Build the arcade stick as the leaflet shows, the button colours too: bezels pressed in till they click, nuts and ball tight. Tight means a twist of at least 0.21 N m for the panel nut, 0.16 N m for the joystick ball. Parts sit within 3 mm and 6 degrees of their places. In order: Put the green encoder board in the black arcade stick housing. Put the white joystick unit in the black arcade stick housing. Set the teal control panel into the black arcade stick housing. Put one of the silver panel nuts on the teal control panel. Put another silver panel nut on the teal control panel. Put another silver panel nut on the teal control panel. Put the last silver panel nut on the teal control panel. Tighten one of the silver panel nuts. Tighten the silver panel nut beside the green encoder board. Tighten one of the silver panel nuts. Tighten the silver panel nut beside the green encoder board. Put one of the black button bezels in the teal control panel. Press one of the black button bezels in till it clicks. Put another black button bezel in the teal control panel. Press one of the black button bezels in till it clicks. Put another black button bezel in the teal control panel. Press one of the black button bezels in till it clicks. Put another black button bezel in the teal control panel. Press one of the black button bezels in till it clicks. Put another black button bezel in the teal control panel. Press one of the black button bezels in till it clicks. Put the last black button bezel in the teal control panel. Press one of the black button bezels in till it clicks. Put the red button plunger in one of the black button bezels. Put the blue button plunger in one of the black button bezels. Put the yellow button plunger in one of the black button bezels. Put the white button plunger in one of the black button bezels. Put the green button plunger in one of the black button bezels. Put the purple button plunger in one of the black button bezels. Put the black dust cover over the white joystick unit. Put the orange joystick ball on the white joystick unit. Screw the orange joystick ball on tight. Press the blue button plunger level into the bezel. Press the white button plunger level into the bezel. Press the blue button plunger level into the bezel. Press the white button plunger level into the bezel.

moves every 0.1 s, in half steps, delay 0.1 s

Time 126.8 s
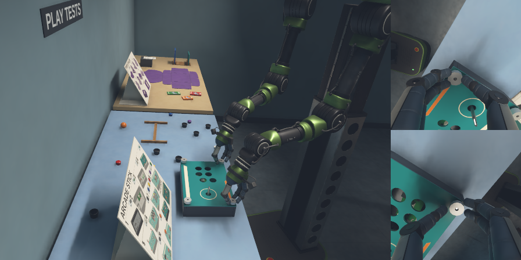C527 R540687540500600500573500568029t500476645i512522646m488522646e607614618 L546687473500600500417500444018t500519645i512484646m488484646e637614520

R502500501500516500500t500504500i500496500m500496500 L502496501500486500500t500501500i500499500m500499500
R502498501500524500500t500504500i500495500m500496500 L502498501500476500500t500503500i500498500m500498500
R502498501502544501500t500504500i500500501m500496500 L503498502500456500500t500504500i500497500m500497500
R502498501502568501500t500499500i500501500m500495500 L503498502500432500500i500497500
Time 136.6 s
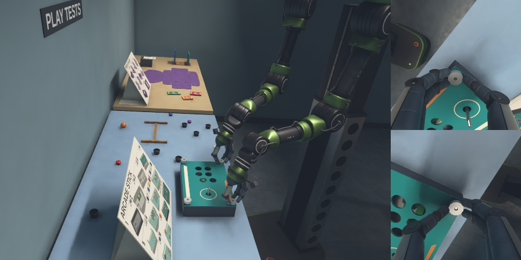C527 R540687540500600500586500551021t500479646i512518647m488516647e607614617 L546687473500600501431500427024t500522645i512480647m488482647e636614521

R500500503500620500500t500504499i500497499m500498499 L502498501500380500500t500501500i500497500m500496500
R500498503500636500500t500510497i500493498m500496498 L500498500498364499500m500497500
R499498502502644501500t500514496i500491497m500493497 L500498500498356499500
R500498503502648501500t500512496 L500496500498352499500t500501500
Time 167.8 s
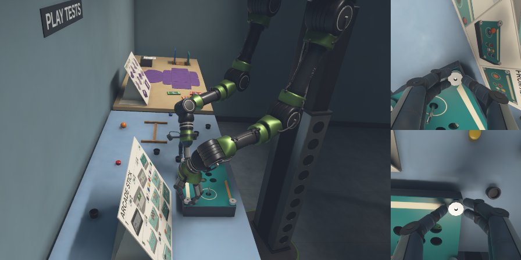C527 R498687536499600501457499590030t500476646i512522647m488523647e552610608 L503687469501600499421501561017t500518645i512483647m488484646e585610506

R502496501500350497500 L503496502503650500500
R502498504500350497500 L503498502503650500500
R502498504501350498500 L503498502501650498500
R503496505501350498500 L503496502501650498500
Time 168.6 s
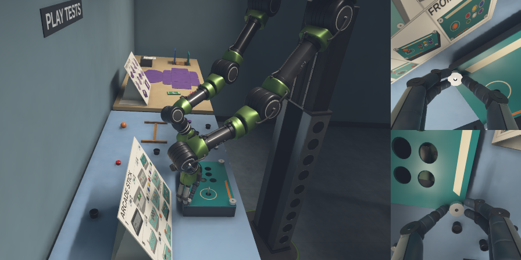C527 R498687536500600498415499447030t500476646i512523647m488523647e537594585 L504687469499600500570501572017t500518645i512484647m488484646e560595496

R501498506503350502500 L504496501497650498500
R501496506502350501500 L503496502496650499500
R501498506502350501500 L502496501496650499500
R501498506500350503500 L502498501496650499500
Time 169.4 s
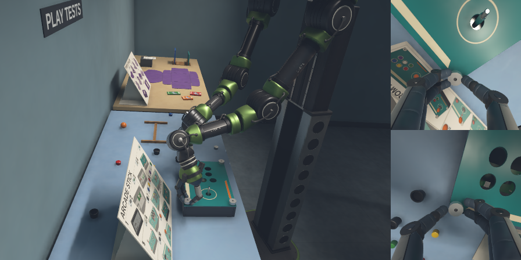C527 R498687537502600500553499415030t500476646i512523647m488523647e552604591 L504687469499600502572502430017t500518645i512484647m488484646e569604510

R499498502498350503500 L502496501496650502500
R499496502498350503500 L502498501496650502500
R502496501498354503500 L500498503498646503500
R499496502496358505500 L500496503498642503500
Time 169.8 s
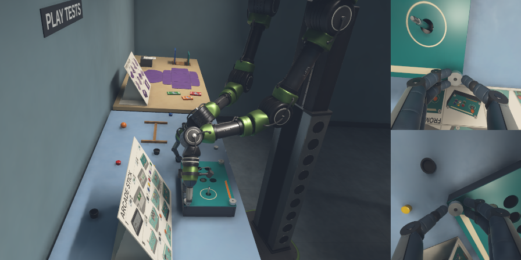C527 R498687536502600501600498493030t500476646i512523647m488523647e561612607 L504687469501600502486502401017t500518645i512484647m488484646e586612516

R500496500495372503500 L500496503496628505500
R497496500495390503500 L502496501496610505500
R498496499495424503500 L500496500496578505500
R497498500496456502500 L500496500499544504500
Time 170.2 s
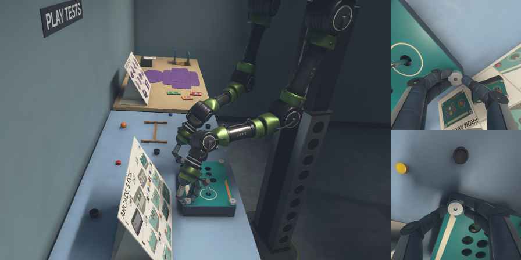C527 R498687536501600501581499559030t500476646i512523647m488523647e564614614 L503687469501600500425501434017t500519645i512484647m488485646e593614517

hold
L500496500500506503500
hold
hold
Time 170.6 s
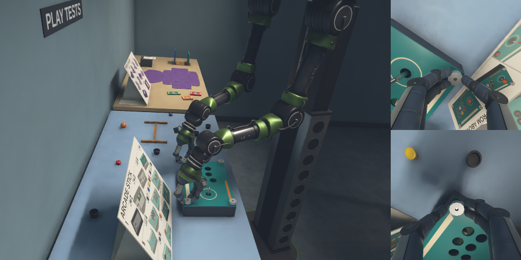C527 R497687536500600500572500569030t500476646i512523647m488523647e564614614 L503687469500600500417500444017t500518645i512484647m488484647e594614517

hold
R503498502500504500500t500505500i500494500m500494500 L502496501500496500500t500493498i500505498m500505498
R503498502500508500500 L502498501500492500500t500499500i500501500m500501500
R503498502500516500500t500505500i500494500 L502498501500486500500t500501500i500499500m500499500
R502500501500524500500i500494500m500494500 L502498501500476500500t500503500i500498500m500498500
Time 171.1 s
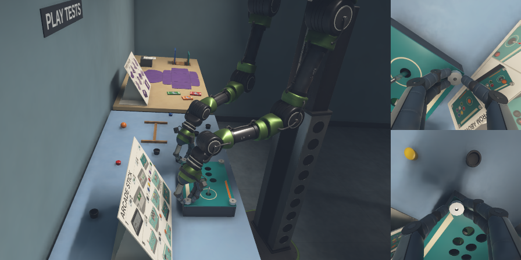C527 R497687536500600500574500567022t500479646i512519647m488519647e564614614 L503687469500600500418500442019t500519645i512483647m488483647e594614517

R502500501502544501500t500500499i500499500m500494500 L503498502500456500500t500504500i500497500m500497500
R500500503502568501500t500504499i500497499m500497499 L503498502500432500500t500505500i500495500m500495500
R500500503500598500500t500509497i500495497m500495497 L503498502498404499500i500495500m500495500
R500498503500620500500t500513496i500492497m500493497 L502498501498380499500t500501500
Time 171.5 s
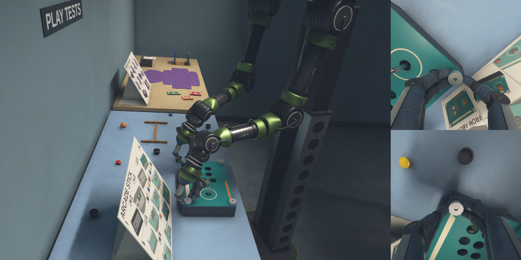C527 R498687536501600500586499551021t500479646i512517647m488516648e564614613 L504687469500600501432501427025t500523646i512480647m488480647e593614517

R500498503500636500500t500513495m500492497 L500498500498364499500i500499500
R500498503502644501500 L500498500497354500500
R502498504502648501500t500512496 L503496500497352500500
R503498502502650501500 L504496501498350499500
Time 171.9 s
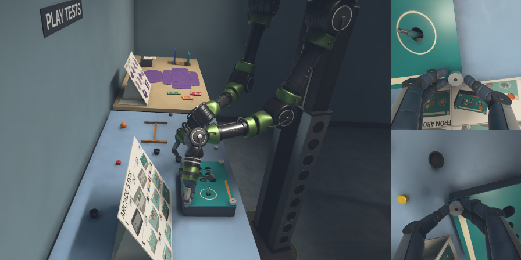C527 R497687536501600499596499473019t500481645i512516646m488516647e559610601 L504687469499600501506501400030t500524645i512477647m488477647e580610514

R503498502502650501500 L504496501500350497500
R503498502503650500500 L503496502501350498500
R503498502503650500500 L503496502501350498500
R503496502501650498500 L505496504501350498500
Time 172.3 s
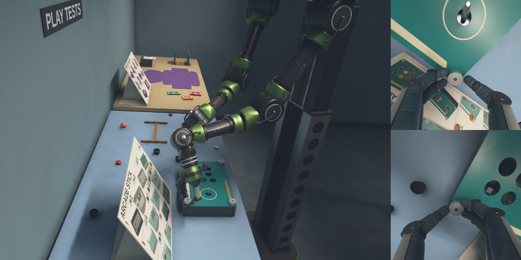C527 R497687537500600499544499410019t500481645i512516647m488517647e549602589 L504687469498600500578501438030t500524645i512477647m488477647e566602508

R505496504501650498500 L503496505502350497500
R505496504501648498500 L503496505504350498500
R504498501500648497500 L503496505504350498500
R504496501500650497500 L505496507504350501500
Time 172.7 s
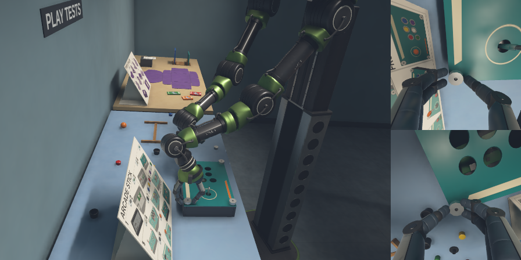C527 R498687537499600500472499404019t500481645i512516647m488517647e542596583 L504687469499600499600501506030t500524645i512477647m488477647e559596502

R504496501498650499500 L503496505504350501500
R504496501498650499500 L503496505503350502500
R504498501498648499500 L502496504503350502500
R503498502500650497500 L502496504503350502500
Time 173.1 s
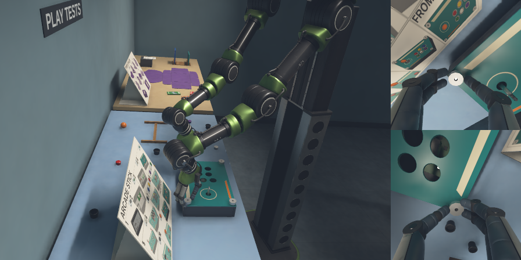C527 R498687536499600500406499466019t500481645i512516647m488517647e538598590 L504687469500600498554501584030t500524645i512477647m488477647e564598496

R502498501500650497500 L501496506503350502500
R502498501498650499500 L499496504503350502500
R502498501498648499500 L499498504502350504500
R502498501497648500500 L499498502502348504500
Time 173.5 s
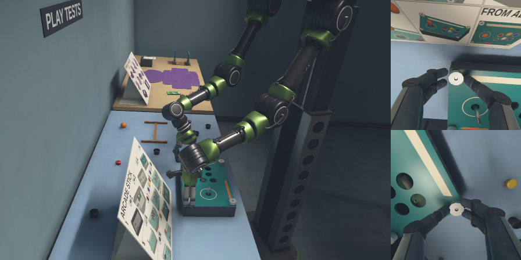C527 R498687536499600501412499548019t500481645i512517647m488517647e545606602 L504687469502600499473501596030t500524645i512477647m488477647e577606501

R502498501497648500500 L500498503501348506500
R502498501497648500500 L499496502499350504500
R502498501497646500500 L498496503499354504500
R502498501499640502500 L498496503499358504500
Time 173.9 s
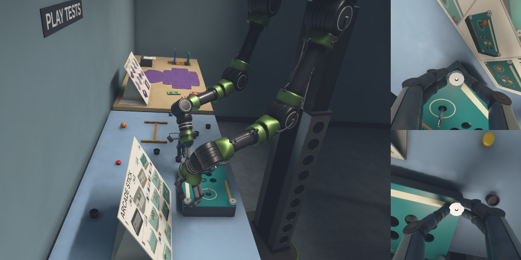C527 R498687536500600501477499597019t500481645i512517647m488517647e557612611 L504687469502600500410502544030t500524646i512477647m488477647e589612510

R502498501499626502500 L499496502499372504500
R502498501499610502500 L497496500496390505500
R502498501498578503500 L497496500496424505500
L496496502498456503500
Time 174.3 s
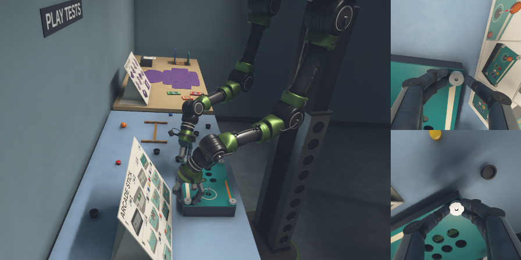C527 R498687536501600500545499589019t500481645i512517647m488517647e563614615 L504687469501600501403501476030t500524646i512477647m488477647e594614516

hold
R502498501502504501500t500510497i500491497m500490496 L502498501
hold
hold
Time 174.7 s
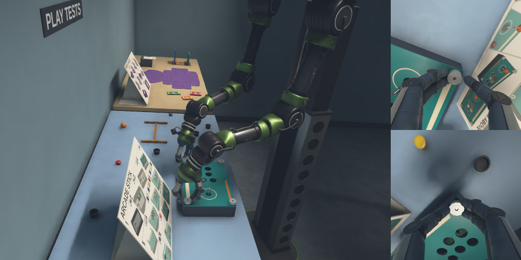C527 R497687536500600500556500583019t500481645i512517647m488517647e563614615 L503687469500600500407500463030t500524646i512477647m488477647e594614516

R502498501500496500500t500507498i500494498m500494498 L503500502500504500500t500495500i500506500m500506500
R502498501500492500500t500502500i500499500m500499500 L503498502500508500500
R502498501500486500500t500499500i500501500m500501500 L503498502500516500500t500495500i500506500m500506500
R502498501500476500500t500498500i500502500m500502500 L502498501500524500500t500495500i500506500m500506500
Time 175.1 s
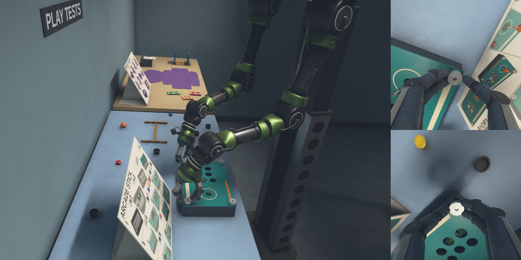C527 R497687536500600500554500584020t500480646i512518647m488518647e563614615 L503687469500600500406500466022t500520646i512481647m488481647e594614516

R503498502500456500500t500496500i500503500m500503500 L502498501500544500500t500500499i500506500m500501500
R503498502500432500500i500503500m500504500 L502500501500568500500t500497499i500503499m500503499
R503498502500404500500 L502500504500596500500t500493497i500505497m500506497
R502498501500380500500i500503500m500503500 L500500503500620500500t500488496i500506497m500508497
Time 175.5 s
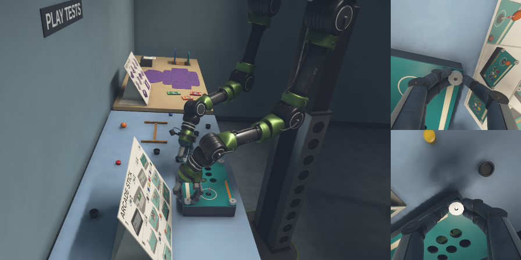C527 R498687536500600501530499595027t500477646i512521647m488521647e561614614 L504687469501600500400501491021t500521646i512484648m488483647e593614514

R502498501498364499500 L500498503502636501500
R500498500498356499500 L500498503502646501500t500488496i500506498
R503498500498352499500 L502498504502648501500t500488496i500507498m500507498
R503498502498350499500 L502498504502650501500i500507497m500508497
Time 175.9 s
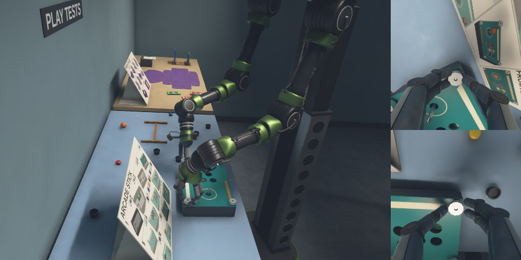C527 R498687536499600501457499590030t500476646i512523647m488523647e552610607 L503687469501600499421501562019t500519645i512484647m488483647e584610506

R503496502500350497500 L503496502502650501500
R503496502500350497500 L503496502503650500500
R502496504501350498500 L503496502501648498500
R503498505501350498500 L503496502501648498500
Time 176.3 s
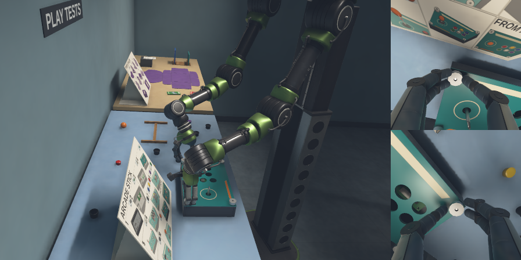C527 R498687536499600499408499538030t500476646i512523647m488523647e543605599 L503687469500600499483501599018t500519645i512484646m488483646e575604499

R503496505503350500500 L504496501501648498500
R503496505503350500500 L504496501501650498500
R503496505504350501500 L504496501498650499500
R502496507504350501500 L504496501498650499500
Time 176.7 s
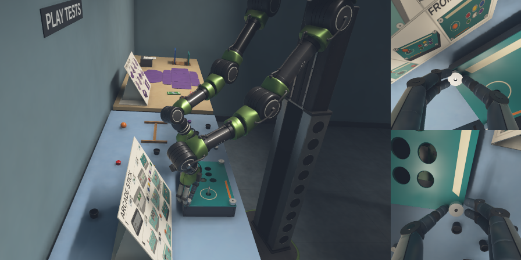C527 R498687536500600498415499448030t500476646i512523647m488523647e537594585 L504687469499600500570500572019t500519645i512484646m488483646e559594496

R502496507503350502500 L504496501498650499500
R501496506503350502500 L504496501498650499500
R499498504503350502500 L503496500498650499500
R499498504502350504500 L503496500498648499500
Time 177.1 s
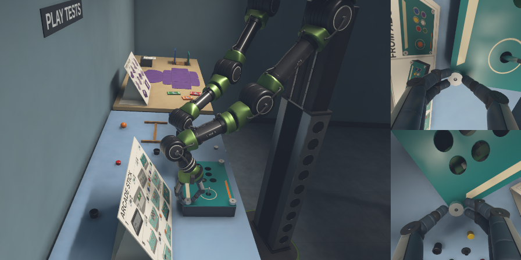C527 R498687536501600498472499404030t500476646i512523647m488523647e541596583 L504687469499600501600501506019t500519645i512484646m488483646e559596501

R499498504500350503500 L502498501497648500500
R500498503500350503500 L502498501497648500500
R499498502500350503500 L502496501497650500500
R499498502499348504500 L500496500497650500500
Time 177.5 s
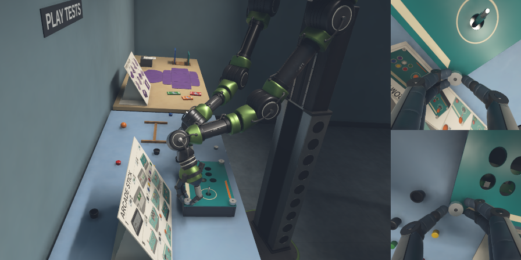C527 R498687536502600499561498421030t500476646i512523647m488523647e554606594 L504687469499600501564501423019t500519645i512484646m488483646e572606511

R498498503499348504500 L500498500497650500500
R499498502498350506500 L500498503497648500500
R499498502496354505500 L500496503499644502500
R497498500496360505500 L500496503499640502500
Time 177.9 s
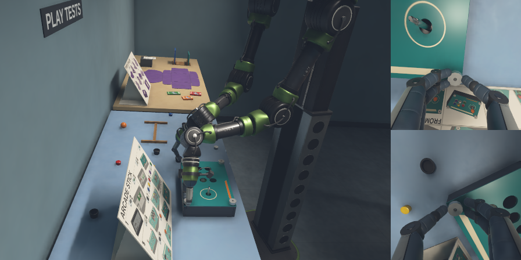C527 R498687536502600501600498493030t500476646i512523647m488523647e562612607 L504687469501600501485501401019t500519645i512484646m488483646e586612516

R497496500495372503500 L500496503498626503500
R497496500495390503500 L500496503498610503500
R498496499495422503500 L500496503499578504500
R499498502498456503500
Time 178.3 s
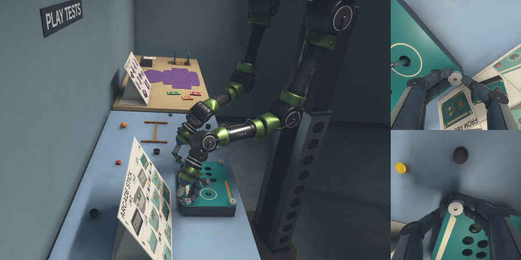C527 R498687536501600501581499559030t500476646i512523647m488523647e564614614 L503687469501600500425501434019t500519645i512484646m488483646e593614517

L502496501500518503500
R500498503
hold
hold
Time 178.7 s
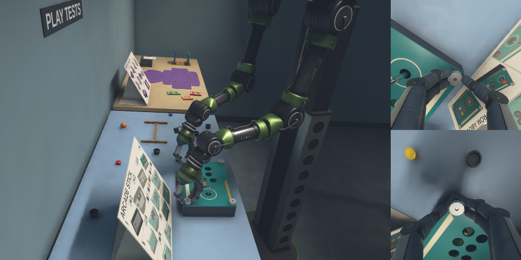C527 R497687536500600500572500569030t500476646i512523647m488523647e564614614 L503687469500600500417500444019t500519645i512484646m488483646e594614517

R503498502500504500500t500506500i500493500m500494500 L500496503500496500500t500493498i500505499m500506499
R503500502500508500500 L502496501500492500500t500498500i500501500m500501500
R503500502500516500500t500506500m500494500 L502496501500484500500t500501500i500499500m500499500
R500500503500524500500t500506499i500493499m500494499 L502498501500476500500t500503500i500498500m500498500
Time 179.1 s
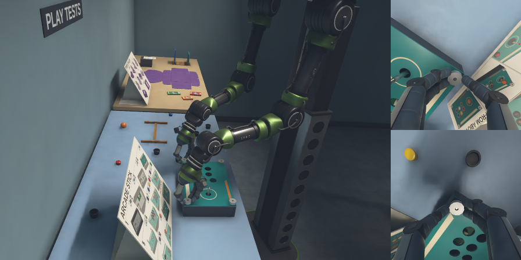C527 R497687536500600500575500566021t500480646i512518647m488519647e564614614 L503687469500600500419500441021t500520646i512483647m488481647e594614517

R500498503500544500500t500502499i500497499m500498499 L502498501500456500500t500504499i500497499m500497499
R500500503500568500500t500506498i500495498m500496498 L503500502500432500500i500497500
R502500504500596500500t500510496i500493497m500493497 L503500502500404500500t500502500i500496500m500498500
R500498503500620500500t500513495i500492497m500492497 L503498502498380499500m500498500
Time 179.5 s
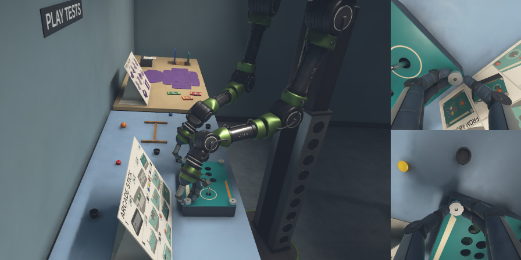C527 R497687536501600500592499539018t500481646i512516647m488517646e564614612 L504687469500600501442501418027t500523645i512480646m488478646e592614517

R500498503500636500500 L502498501498364499500
R500498503502646501500t500512496 L500496500498356499500
R503498502502648501500t500511496 L501496498498352499500t500501500i500499500
R503498502502650501500 L502496501498352499500
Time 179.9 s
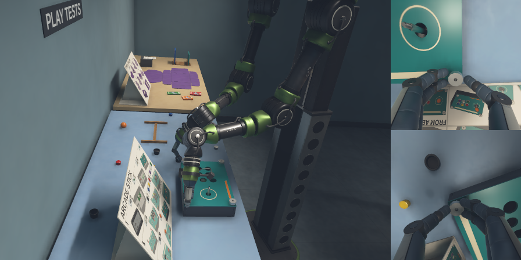C527 R497687537501600499596499473017t500482645i512516646m488516646e560611605 L504687469499600501506501400029t500523645i512478647m488477646e584612515

R503498502502650501500 L503496502500350497500
R503498502503650500500 L503496502501350498500
R503496502503650500500 L505496504501350498500
R503496502501650498500 L506498502501352498500
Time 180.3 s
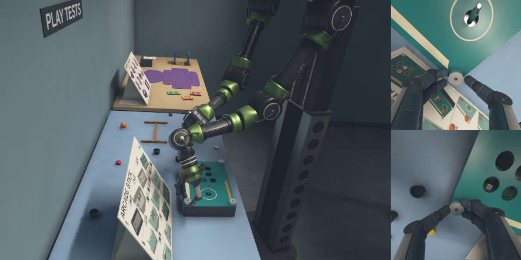C527 R498687537499600499534499406017t500482645i512516646m488516646e549602589 L504687469498600500584501446030t500524645i512477647m488477646e566602508

R503496502501650498500 L505498504502352497500
R503496502500650497500 L505496504504350498500
R504496501500650497500 L503494505504350498500
R504496501500650497500 L503496505503350500500
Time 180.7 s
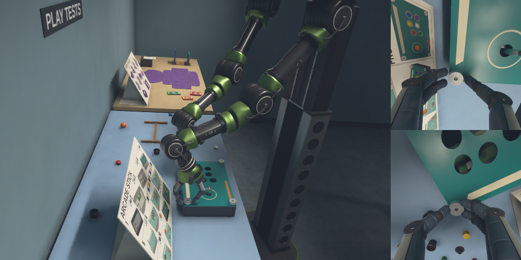C527 R498687537499600500453499412017t500482645i512516646m488516646e539594583 L504687469499600499597501526030t500524645i512477647m488477646e558594499

R504496501500650497500 L503496505503350500500
R504496501498650496500 L502496507503350502500
R503496500497650498500 L502496507503350502500
R503498500497650498500 L502496507503352502500
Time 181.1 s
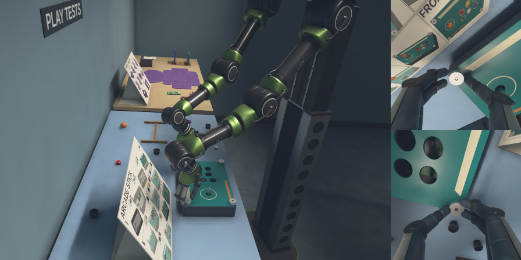C527 R498687536499600501403499476017t500482645i512516646m488516646e537597589 L504687469501600498545501589030t500524645i512477647m488477646e564597496

R503498500497650500500 L501496506503366502500
R502498501498650499500 L501496506503384502500
R502496501497650500500 L499496504503422502500
R502498501498650499500 L500498503502456504500
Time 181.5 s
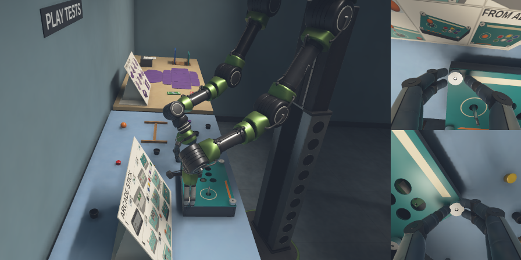C527 R498687536499600501412499547017t500482645i512516646m488517646e543604599 L504687469501600499484501599030t500524645i512477647m488477646e573603499

R502498501497650500500
R502498501497650500500
R502496501497646500500
R500498503499640502500
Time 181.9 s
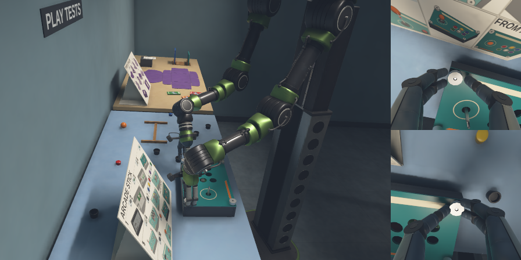C527 R498687536501600501487499599017t500482645i512516647m488516646e557612611 L504687469500600500472500596030t500524645i512477647m488477646e576605500

R502498501498626503500
R502498501498608503500
R502496501498576503500
R502496501499544502500
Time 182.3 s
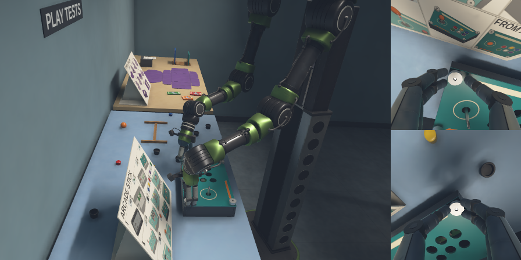C527 R497687536501600500545500589017t500482645i512516647m488516646e562614614 L504687469500600500472500596030t500524645i512477647m488477646e576606500

hold
hold
hold
hold
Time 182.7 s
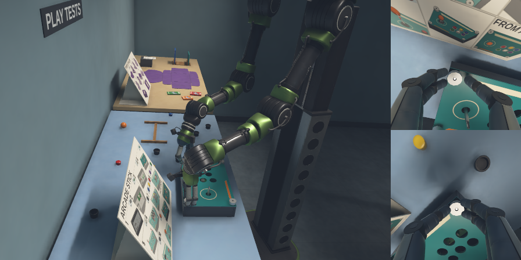C527 R497687536501600500556500583017t500482645i512516647m488517646e563614615 L503687469500600500472500596030t500524645i512477647m488477646e576606500

R502498501502496501500t500507498i500494498m500495499 L502498501500504500500t500496500i500505500m500505500
R502498501502492501500t500502500i500499500m500499500 L503498502500508500500
R502498501500484500500t500499500i500501500m500501500 L502498501500516500500t500496500i500505500
R503498502500476500500t500498500i500502500m500502500 L503498502500524500500t500496500i500505500m500505500
R503498502500456500500t500496500i500503500m500503500 L503498502500544500500t500496500i500501500m500505500
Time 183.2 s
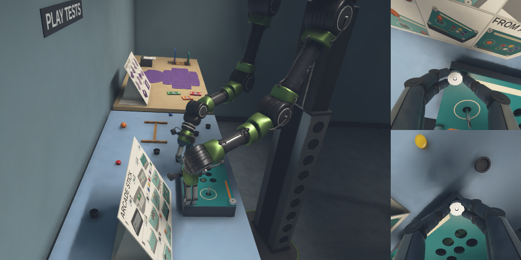C527 R497687536500600500552500586020t500481646i512518647m488518647e563614615 L504687469500600500477500597022t500521645i512481647m488482646e575605499

R503498502500432500500t500496500i500503500m500504500 L503498502498568499500t500501500m500505500
R503498502500402500500i500503500 L503498502498598499500t500496499i500505498m500503499
R502498501498376499500i500503500 L502498501498622499500t500488495i500512496m500508497
R502498501498360499500 L500498503500636500500t500480491i500518493m500512494
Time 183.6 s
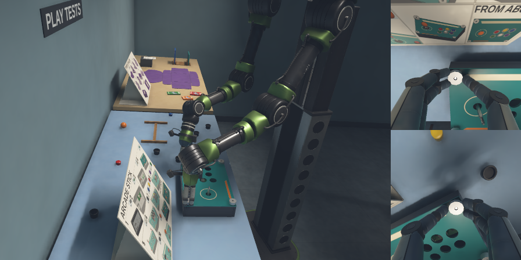C527 R498687536500600501515499599027t500477646i512521647m488521647e559613613 L504687469500600499517501599019t500520645i512482647m488485647e567599496

R500498500497354498500m500501500 L500496503501644498500t500477489i500519492m500514493
R502498501498352499500 L502496501501646498500t500478490i500518493m500515494
R502498501498352499500 L502494501500646497500
R503496502498352499500t500499500 L502494501498646499500
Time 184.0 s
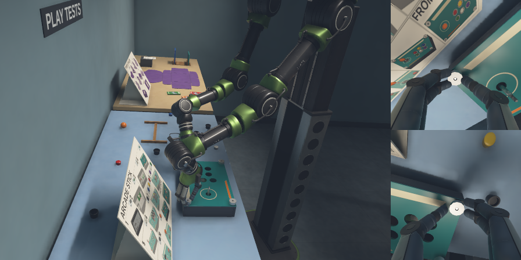C527 R498687536499600501438499579029t500477646i512523647m488522647e549608605 L504688469499600500582501557016t500518644i512484646m488486645e558593497

R503496505500352497500 L502494501498646499500
R503496505501352498500 L502494501498648499500
R503496505501352498500 L503494502498648499500
R503496505503352500500 L502496504497648500500
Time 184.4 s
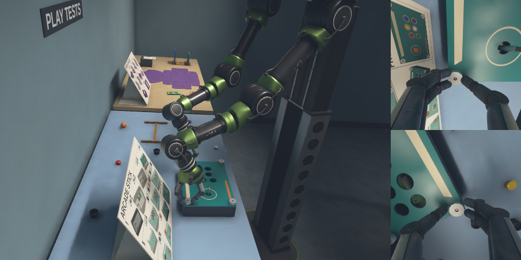C527 R498687536499600499400499507030t500476646i512523647m488523647e539600593 L504687468499600501598501479016t500518644i512484646m488486646e562599505

R502496507503352500500 L502496504497646500500
R504496508504352501500 L502494504497646500500
R502496507504352501500 L502494504497648500500
R502496507503352502500 L503494502497648500500
